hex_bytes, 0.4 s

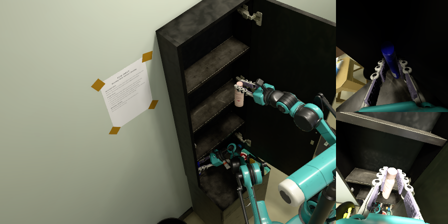R 157 1306 1085, -61 34 71, 76 0 65, 26. L -89 2004 1063, -86 50 -10, -11 0 99, 27. Camera 2102, -11 80 59, 99 13 0

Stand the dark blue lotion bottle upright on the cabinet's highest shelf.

800800800800800800D8F8607F77BA7FE7E87FCD5D
